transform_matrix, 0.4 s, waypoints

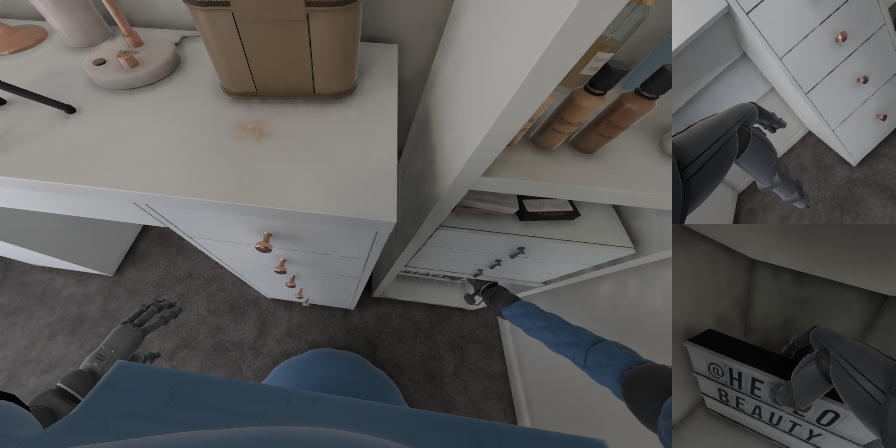R 593 -327 231, 24 43 -87, 96 0 27, 40, tips 18 22 123, 27 80 125, 6 79 124, -15 78 121. L 272 425 383, 37 -8 -92, -90 20 -38, 96, tips 17 13 122, 29 -102 125, 6 -107 125, -18 -107 121. Camera 295 9 992, 47 6 -88, 13 -99 0
right matrix: -0.114 0.964 0.242 0.593 0.905 -0.001 0.426 -0.327 0.411 0.268 -0.872 0.231; gripper: 0.040; thumb: 0.018 0.022 0.123; index: 0.027 0.080 0.125; middle: 0.006 0.079 0.124; ring: -0.015 0.078 0.121
left matrix: -0.212 -0.904 0.372 0.272 -0.977 0.195 -0.083 0.425 0.002 -0.381 -0.925 0.383; gripper: 0.096; thumb: 0.017 0.013 0.122; index: 0.029 -0.102 0.125; middle: 0.006 -0.107 0.125; ring: -0.018 -0.107 0.121

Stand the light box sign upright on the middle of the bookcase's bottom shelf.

right matrix: -0.115 0.963 0.245 0.593 0.905 -0.001 0.425 -0.328 0.410 0.271 -0.871 0.230; gripper: 0.065; thumb: 0.018 0.021 0.123; index: 0.029 0.106 0.122; middle: 0.006 0.106 0.123; ring: -0.018 0.105 0.119
left index: 0.029 -0.105 0.124
